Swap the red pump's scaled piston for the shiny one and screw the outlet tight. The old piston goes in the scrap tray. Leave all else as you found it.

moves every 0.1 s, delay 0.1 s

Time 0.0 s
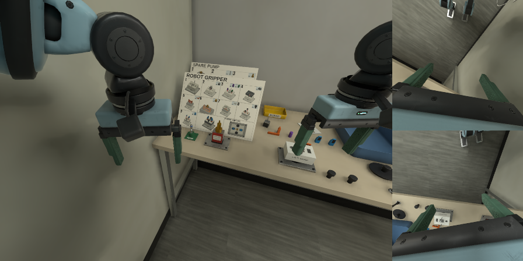C537 R572567316500600499400500496110e618498256 L474565308500600500400500496110e416484264 E498537

hold
E491501
E467503
E434507
E400510
E376513
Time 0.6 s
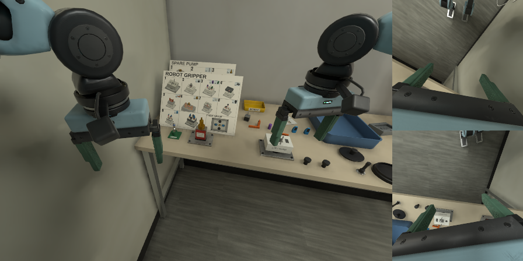C538 R556566327500600499402500479110e612497276 L461565302500600500402500479110e411484250 E488538

E366514
E371514
E390512
E422508
hold
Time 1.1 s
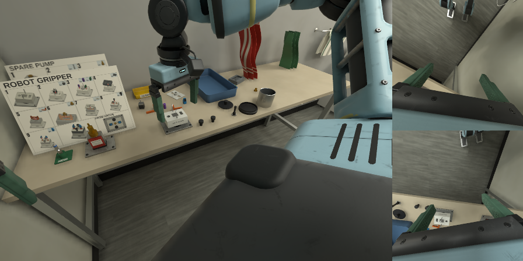C542 R482565342500600499436500423110e558496336 L423563263500600500436500423110e416482191 E450542

hold
hold
hold
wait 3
B500499501
B502497505
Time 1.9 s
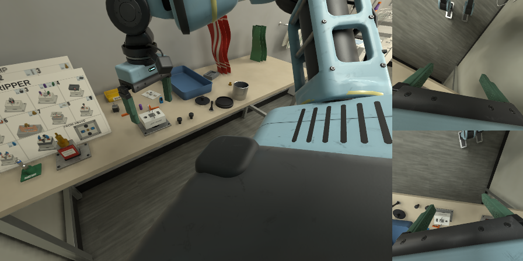C542 R471565339500600499444500417110e546496341 L419563256500600500444500417110e420482183 E444542

B504493511
B505488518
B507484524
B509481529
B511478534
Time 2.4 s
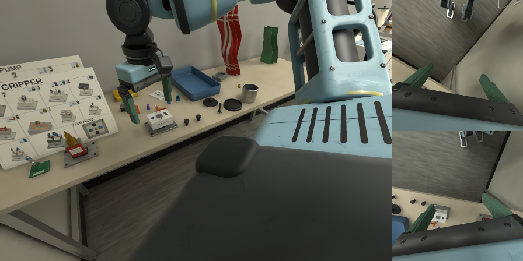C542 R471564339500600500444500417110e547496340 L419563256500600500444500417110e420482183 E444542

B513474539
B514471543
B515469547
B517468551
B518466554
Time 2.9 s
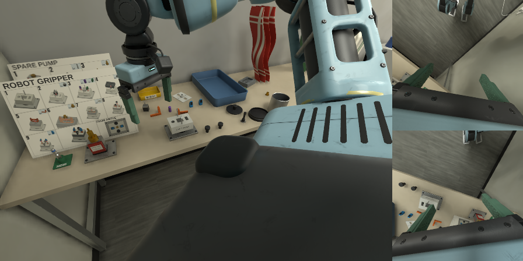C542 R471565339500600500444500417110e548496338 L419563256500600500444500417110e419482183 E444542

B518464555
B519463556
B519463557
B519464557
B519464557
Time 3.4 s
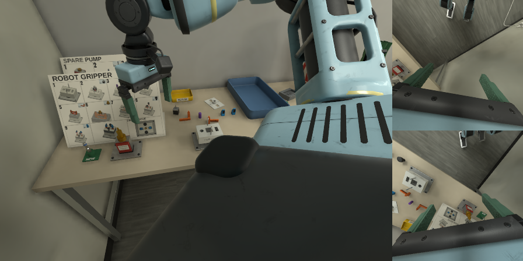C542 R471565339500600499444500417110e548495338 L419563256500600500444500417110e419482183 E444542

B518465555
B517466553
B516468550
B515470546
B514472542
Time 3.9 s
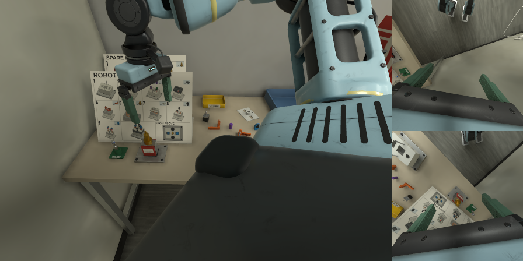C542 R471565339500600499444500417110e548495338 L419563256500600500444500417110e419482183 E444542

B512475538
B511478533
B509482528
B507486522
B505490516
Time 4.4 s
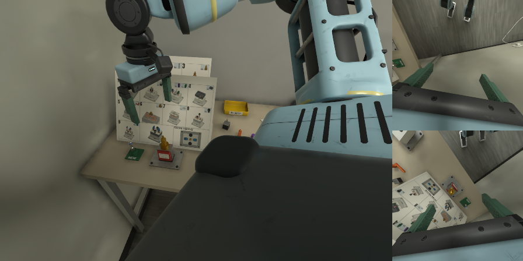C543 R471565339500600499444500417110e547495340 L419563255500600500444500417110e420482183 E444542

B503493510
hold
hold
hold
hold
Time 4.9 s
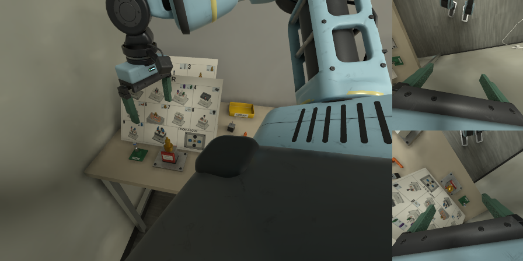C542 R471565339500600499444500417110e546496341 L419563256500600500444500417110e420482183 E444542

hold
hold
R501506502500503500460
R501513505500506500460
R502523509500511500460
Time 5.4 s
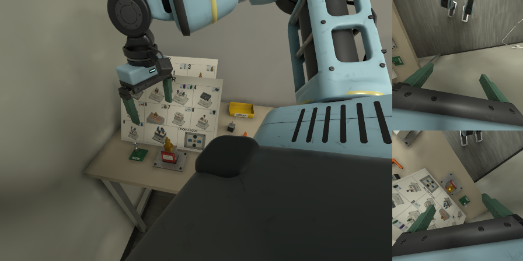C542 R471566340500600500441500419104e546496341 L419563256500600500444500417110e420482183 E444542

R503531511500515500460
R504536513500517500463
R504536513500518501500
R504535513500518501500
R503533512501516500500
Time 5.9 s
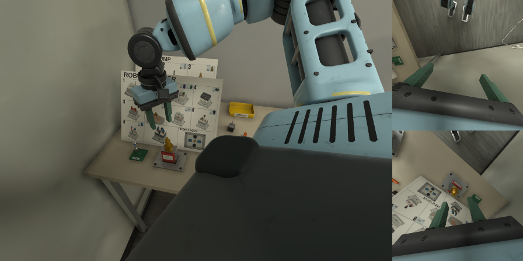C542 R473584346500600499420500440045e545500344 L419563256500600500444500417110e420482183 E444542

R502526510501512500500
R501517506500508501500
R501508503500505501500
hold
hold
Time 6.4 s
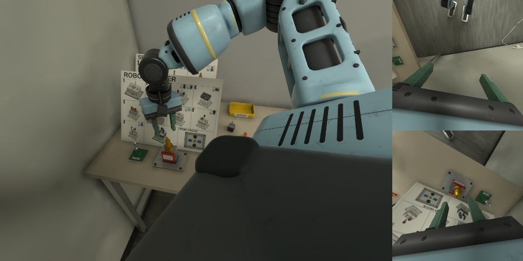C542 R474594350500600500411500455045e543504346 L419563256500600500444500417110e420482183 E444542

hold
R500506500500504500500
R501512499500509500500
R501517499500513500500
R501520500500516500500
R500522500500517500500e492510505
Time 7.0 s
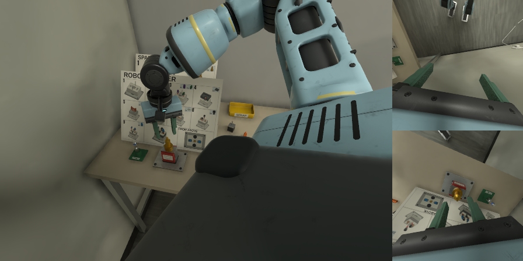C542 R474599350500600500406500466045e541504347 L419563256500600500444500417110e420482183 E444542

R500522500500517500500e494514507
R500521500499517500500e493513506
R500520500499516500500
R500518500500514500500
R499514500500514500500e496509504
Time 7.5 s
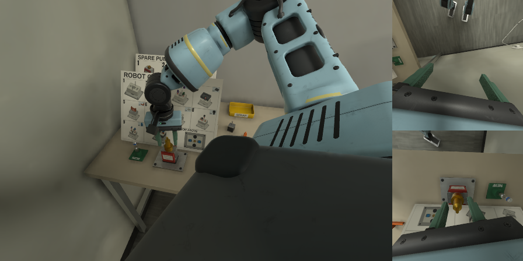C542 R474611349501600499400501497045e536510349 L419563256500600500444500417110e420482183 E444542

R499508500500525500500e500508504
R500503500500537500500e499500500
R500500500500543500500e499498499
R500499500501545500500e502502501
R500500500501545500500
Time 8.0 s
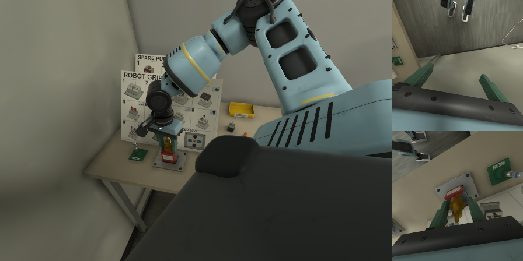C542 R474615349501600499413501550045e534512350 L419563256500600500444500417110e420482183 E444542

R501500500500541500500
R500499500500526501500
hold
R500500500500501500500
hold
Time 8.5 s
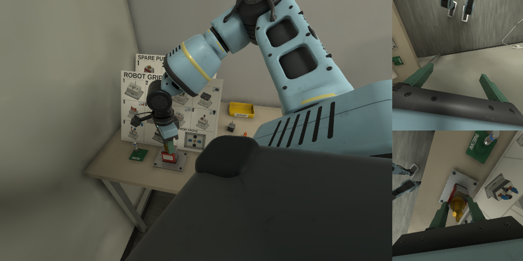C542 R474614349500600500454500589045e534510349 L419563256500600500444500417110e421482183 E444542

R500500500500500500474
hold
R501500501500498500500
R501500501500490500500
R500500501500480500500
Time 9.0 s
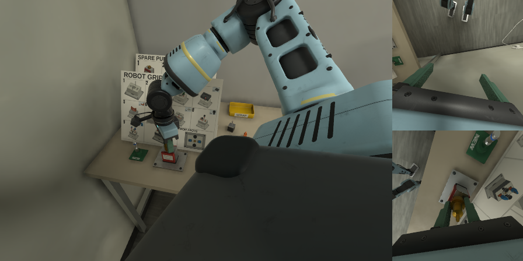C542 R475614350500600500451500587031e534510350 L419563256500600500444500417110e421482183 E444542

R500500501500465500500
R499500500500453500500
R500500500500448500500
R500500500500447500500
R500500500500447500500
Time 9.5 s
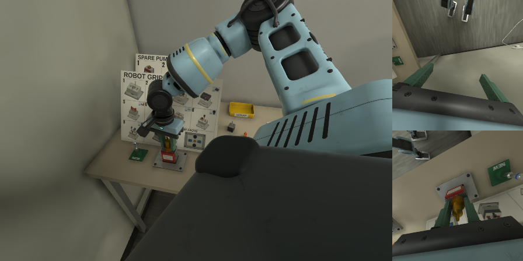C542 R475614350500600500404501530031e537514351 L419563256500600500444500417110e420482183 E444542

R500500500500447500500
R500500500500448500500
R500500500500448500500
R500500500500447500500
R500500500500447500500
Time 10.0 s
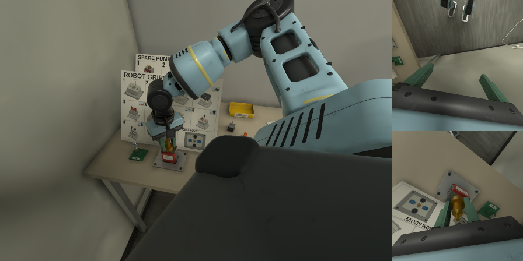C542 R475614350501600499423500436031e539518353 L419563256500600500444500417110e421482183 E444542

R500500500500448500500
R500500500500448500500
R500500500500447500500
R500500500500447500500
R500500500500447500500
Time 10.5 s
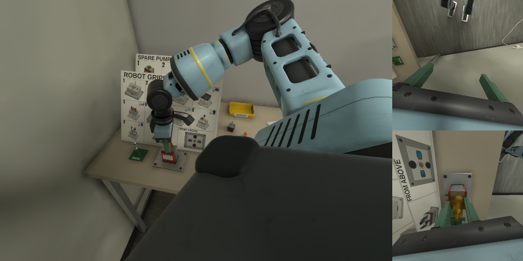C542 R475614350501600500512499401031e541521354 L419563256500600500444500417110e420482183 E444542

R500500500500448500500
R500500500500448500500
R500500500500447500500
R500500501500447500500
R500500501500448500500
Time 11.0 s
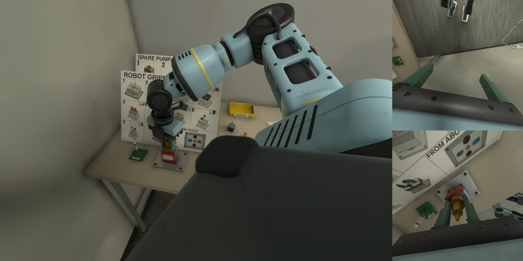C542 R475614350501600500590499456031e542523355 L419563256500600500444500417110e420482183 E444542

R500500501500448500500
R500500501500447500500
R499500501500447500500
R499500501500448500500e504507502
R499500501500448500500
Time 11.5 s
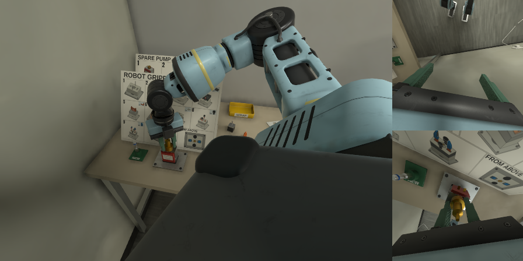C542 R475614350501600500586500551031e543524355 L419563256500600500444500417110e420482183 E444542

R499500500500451500500
R499500500500469500500
R499500500500489500500
hold
hold
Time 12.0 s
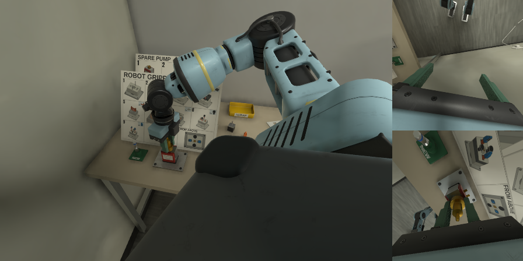C542 R475614350501600500545500589031e544526355 L419563256500600500444500417110e420482183 E444542

R499500500500510500514
R499500500500521500500
R499500500500536500500
R500500500500549500500
R500500500500555500500
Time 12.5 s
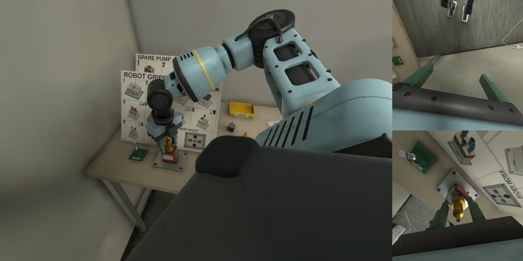C542 R475614350501600500577500564045e543525355 L419563256500600500444500417110e421482183 E444542

R500500500500555500500
R500500500500555500500e501499500
R500500500500556500500
R500500500500555500500
R500500500500555500500
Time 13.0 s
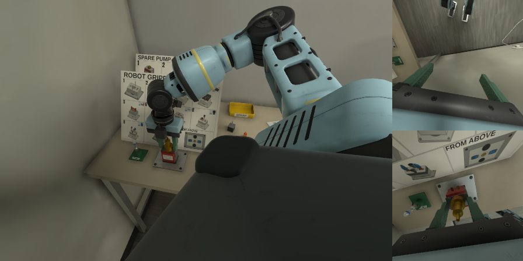C542 R474614350500600500594500466045e543524355 L419563256500600500444500417110e420482183 E444542

R500500500500555500500
R500500500500555500500
R500500500500556500500
R501500500500556500500e499497499
R500500500500555500500
